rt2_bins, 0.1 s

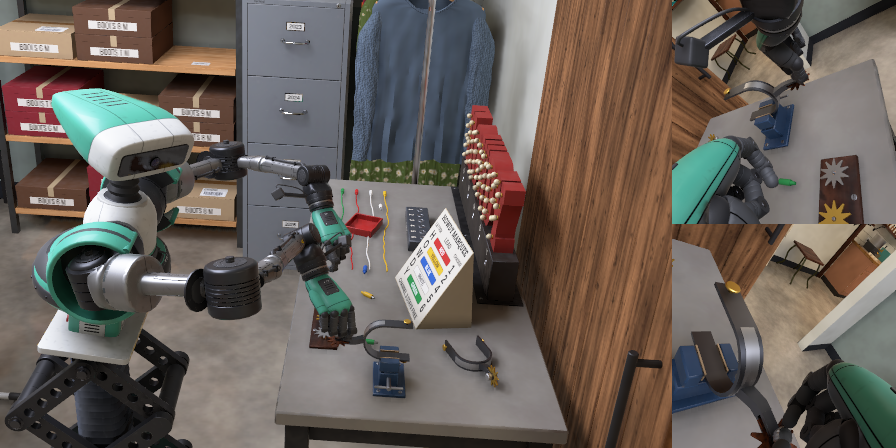R 510 -116 113, 6 -5 -100, 59 -81 8, 4, tips 18 33 105, 18 60 107, 6 43 71, -10 40 63, -21 39 56. L 481 124 150, 1 -3 -100, -45 89 -3, 30, tips 16 -16 107, 16 -78 107, 6 -44 75, -10 -40 66, -22 -39 60. Base. Camera 439 -1521 1033, 4 91 -42, 100 -2 5

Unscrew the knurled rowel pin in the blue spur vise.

0 129 128 128 128 128 169 255 128 128 128 128 128 128 128 128 128 128 128 127 128 128 127 128 128 128 128 128 128 175 128 128 128 128 128 128 128 128 128 128 128 128 128 128 128 128 128 128
